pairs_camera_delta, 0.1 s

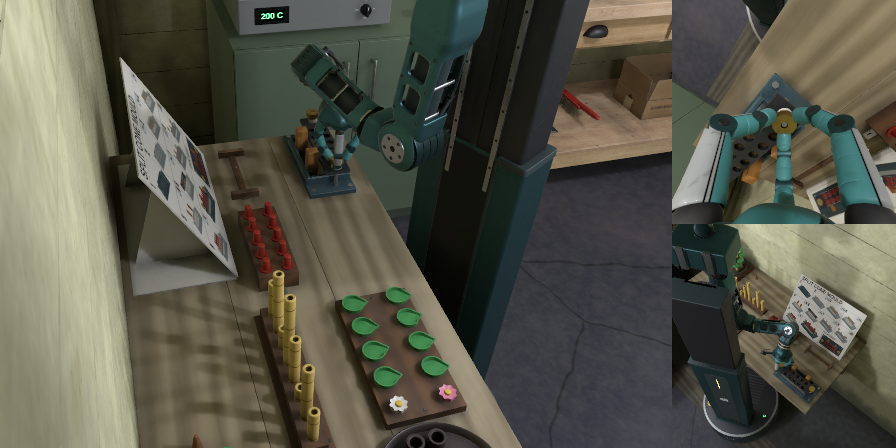R 4 -144 1477, -5 76 65, -87 28 -40, 22, tips 0 -19 151, 17 10 152, -17 10 151. Base. Camera 1741, 6 -77 -64

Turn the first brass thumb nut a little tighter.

position x=+0 y=-1 z=+0 rotation rx=+0.0 ry=+0.2 rz=+0.2 grip=-13 thumb thumb_x=+0 thumb_y=-1 thumb_z=+0 index index_x=-1 index_y=+0 index_z=+0 middle middle_x=+0 middle_y=+0 middle_z=+1 | base forward=+0 left=+0 turn_left=+0.0
